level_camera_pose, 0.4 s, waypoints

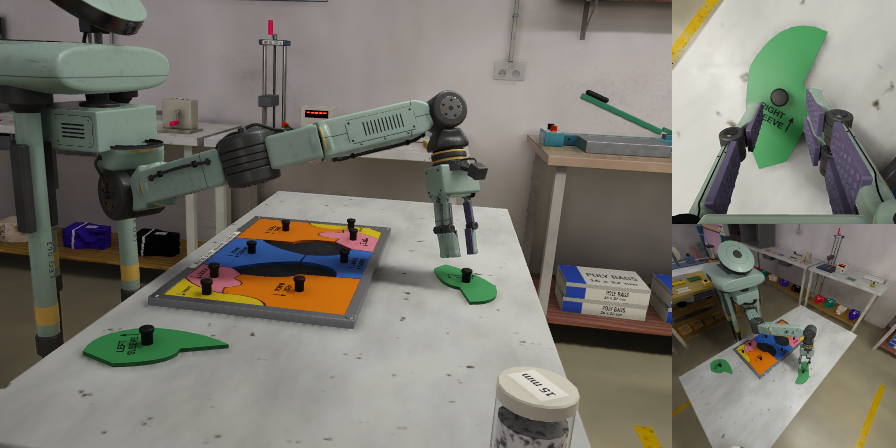R 238 317 1042, 16 94 -30, -88 0 -48, 39. Base. Camera 387, 1 26 96, 100 -4 0
R560579510516594470412500452039 B500500500

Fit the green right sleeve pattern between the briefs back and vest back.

R561581510517594470412500453039
